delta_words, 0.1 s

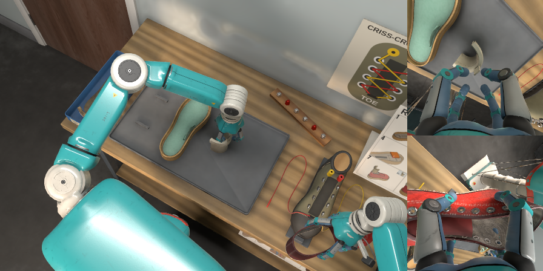R 335 1081 194, -36 93 -10, -83 -27 48, 93, tips 0 -50 124, 52 0 123, 0 56 124, -62 0 125. L 91 1179 544, -1 100 1, 65 0 76, 33, tips 0 23 123, 23 0 123, 0 -24 123, -24 0 123. Base. Camera 1343, 1 91 41, 100 -1 0

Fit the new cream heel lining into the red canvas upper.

R left 1 up 1 close 14t500525496i455500488m500453491r549500495 L right 6 down 3 near 2 cw 2 open 1t500500500i499500500m500500500r500500500 B500500500
